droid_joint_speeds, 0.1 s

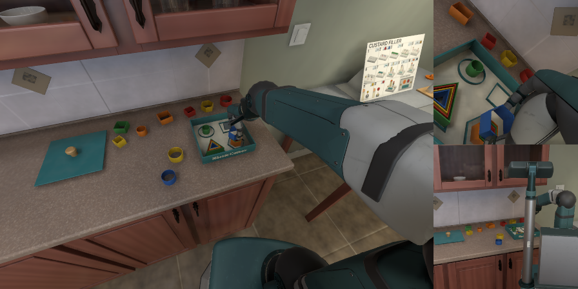R joints -21 -10 123 30 -5, 458 163 988, 2 -4 -100, 91 41 0, 28, tips 15 16 124, 15 74 125, 7 44 71. Torso joints 478. Base. Head 6 50. Camera 17 181 1426, 64 7 -76, 11 -99 0

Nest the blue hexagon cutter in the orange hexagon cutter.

[0.02, 0.00, 0.01, -0.02, -0.01, 0.75, 0.000, 0.000, 0.000, 0.000, 0.000, 0.000, 0.000, 0.000, 0.000, 0.000, 0.000, 0.000, 0.00, 0.00, 0.00]
